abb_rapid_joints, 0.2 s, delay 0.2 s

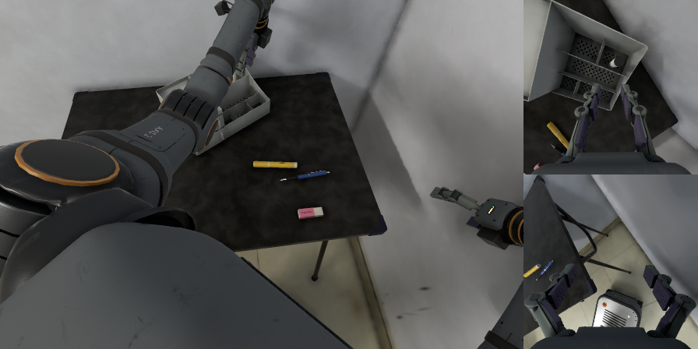R joints 14 5 99 33 -86 1, 572 -135 841, 40 47 -79, 18 -88 -43, 106. L joints 46 27 63 4 -105 -97, 596 488 908, 4 27 -96, 98 17 9, 35. Torso joints 682. Camera 109 43 1400, 41 32 -86, 62 -78 0
T_ROB_R: MoveAbsJ [13.7,5.4,99.4,33.4,-85.9,0.8], vmax, fine, tool0;
T_ROB_R: g_MoveTo 106.0;
T_ROB_L: MoveAbsJ [45.8,26.6,63.4,4.2,-104.6,-96.9], vmax, fine, tool0;
T_ROB_L: g_MoveTo 35.4;
Set_torso [681.5];

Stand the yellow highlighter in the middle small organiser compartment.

T_ROB_L: MoveAbsJ [21.5,35.8,97.1,31.7,-103.1,-67.5], vmax, fine, tool0;
T_ROB_L: g_MoveTo 46.4;
